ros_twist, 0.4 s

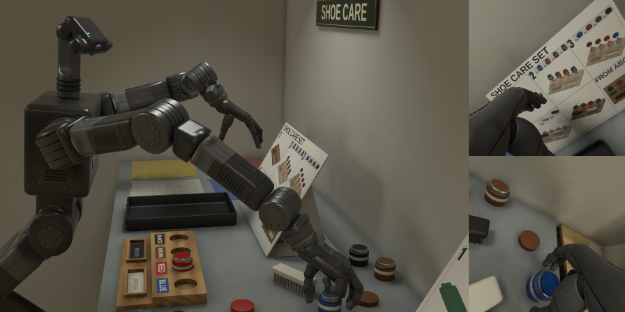R 613 -588 30, 0 -1 -100, 94 -34 0, 66, tips 15 6 124, 24 87 126, 6 88 125, -10 40 66, -22 39 60. L 502 -49 232, 0 0 -100, -100 0 0, 96, tips 15 12 123, 21 -106 124, 4 -106 125, -13 -107 122, -28 -104 102. Base. Camera 274 -1564 602, 14 96 -25, 99 -14 0

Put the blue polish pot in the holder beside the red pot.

right_twist: {linear: {x: 0.000, y: 0.000, z: 0.000}, angular: {x: 0.00, y: 0.00, z: 0.00}}
right_gripper: {position: 0.051}
right_thumb: {thumb_x: 0.000, thumb_y: 0.008, thumb_z: 0.000}
right_index: {index_x: 0.000, index_y: -0.014, index_z: 0.001}
right_middle: {middle_x: 0.000, middle_y: -0.012, middle_z: 0.000}
right_ring: {ring_x: 0.000, ring_y: 0.000, ring_z: 0.000}
right_little: {little_x: 0.000, little_y: 0.000, little_z: 0.000}
left_twist: {linear: {x: 0.000, y: 0.000, z: 0.000}, angular: {x: 0.00, y: 0.00, z: 0.00}}
left_gripper: {position: 0.096}
left_thumb: {thumb_x: 0.000, thumb_y: 0.000, thumb_z: 0.000}
left_index: {index_x: 0.000, index_y: 0.000, index_z: 0.000}
left_middle: {middle_x: 0.000, middle_y: 0.000, middle_z: 0.000}
left_ring: {ring_x: 0.000, ring_y: 0.000, ring_z: 0.000}
left_little: {little_x: 0.000, little_y: 0.000, little_z: 0.000}
cmd_vel: {linear: {x: 0.000, y: 0.000}, angular: {z: 0.000}}
